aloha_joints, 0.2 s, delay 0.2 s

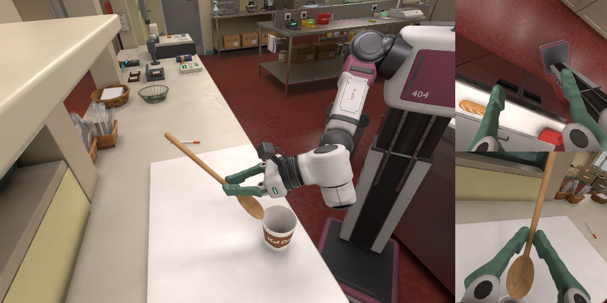R joints 44 6 66 -56 -90 -110, 582 -380 1084, 30 -87 -39, -94 -33 0, 9. L joints 5 130 126 -53 72 -151, 271 287 1179, 0 0 -100, 0 -100 0, 100. Torso joints 818. Camera 905 -171 1453, -68 -45 -58, -51 86 -6
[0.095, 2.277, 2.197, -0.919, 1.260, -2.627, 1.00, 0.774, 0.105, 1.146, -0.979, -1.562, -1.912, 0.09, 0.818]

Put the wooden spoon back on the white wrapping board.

[0.094, 2.281, 2.199, -0.917, 1.257, -2.627, 1.00, 0.762, 0.185, 1.224, -0.797, -1.613, -1.999, 0.00, 0.818]
